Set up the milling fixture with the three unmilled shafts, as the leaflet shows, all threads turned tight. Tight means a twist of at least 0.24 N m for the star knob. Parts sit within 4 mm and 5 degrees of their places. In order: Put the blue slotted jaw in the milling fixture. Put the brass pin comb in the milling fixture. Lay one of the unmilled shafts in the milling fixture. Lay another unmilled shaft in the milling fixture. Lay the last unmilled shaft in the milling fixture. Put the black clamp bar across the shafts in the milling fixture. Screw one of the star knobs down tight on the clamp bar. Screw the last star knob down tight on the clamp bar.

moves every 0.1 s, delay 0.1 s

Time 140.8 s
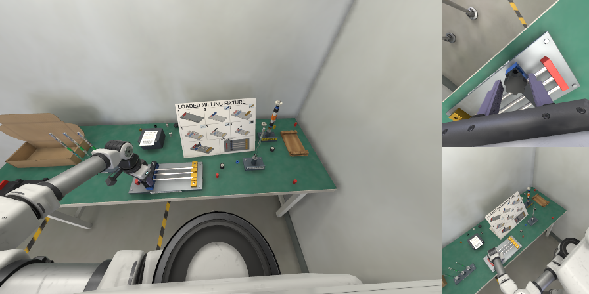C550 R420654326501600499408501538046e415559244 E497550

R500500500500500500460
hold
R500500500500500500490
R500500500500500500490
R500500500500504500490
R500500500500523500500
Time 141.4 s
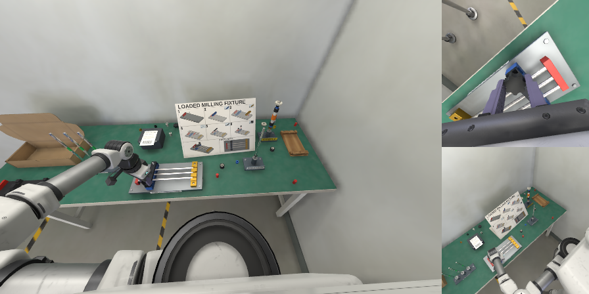C550 R420654326501600499408501540034e415560244 E497550

R500500500500544500500
R500500500500554500500
R500500500500556500500e499506498
R500500500500556500500
R500500500500556500500
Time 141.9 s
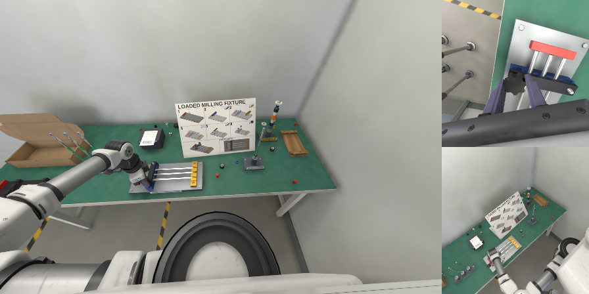C550 R420654326500600499467501594034e415562243 E497550

R500500500500557500500
R500500500500557500500
R500500500500556500500
R500500500500556500500
R500500501500557500500
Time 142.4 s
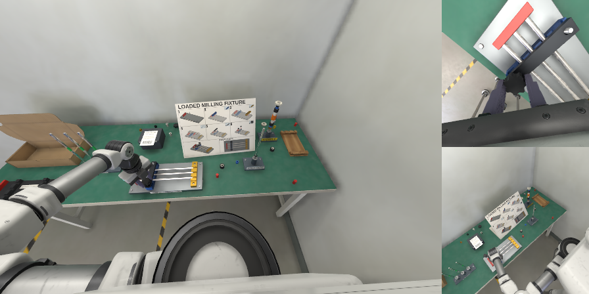C550 R420654326500600499565501576034e415563243 E497550

R500500501500557499500e499507497
R500500501500556499500
R500500501500556499500
R500500501500557499500
R500500501500555499500
